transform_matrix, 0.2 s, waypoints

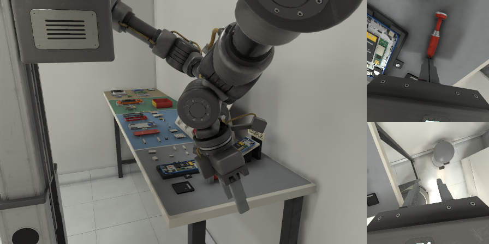R 335 -357 133, 35 -6 -94, -2 -100 5, 45. L 399 -64 15, -3 -2 -100, 44 -90 0, 0. Base. Camera 106 -773 430, 27 92 -29, 96 -28 0
right matrix: 0.938 -0.015 0.347 0.335 0.004 -0.998 -0.055 -0.357 0.347 0.053 -0.936 0.133; gripper: 0.045
left matrix: 0.897 0.440 -0.034 0.399 0.439 -0.898 -0.017 -0.064 -0.038 0.001 -0.999 0.015; gripper: 0.000
base: 0.000 0.000 0.000

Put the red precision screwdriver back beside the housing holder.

right matrix: 0.938 -0.016 0.347 0.335 0.004 -0.998 -0.055 -0.356 0.347 0.053 -0.936 0.133
left matrix: 0.897 0.440 -0.034 0.400 0.440 -0.898 -0.018 -0.064 -0.038 0.001 -0.999 0.015; gripper: 0.019
